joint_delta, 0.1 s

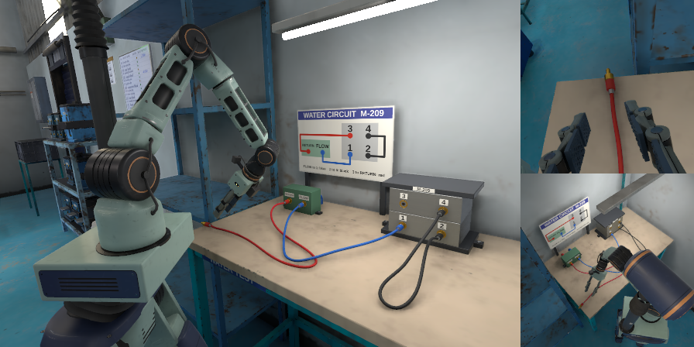R joints -71 37 -25 120 -114 -66 -156, 126 400 86, -61 30 -73, 44 90 0, 46. Torso joints 394. Camera 382 -559 426, -12 97 -22, 99 11 -6

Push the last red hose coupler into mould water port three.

R498502502500503502501500
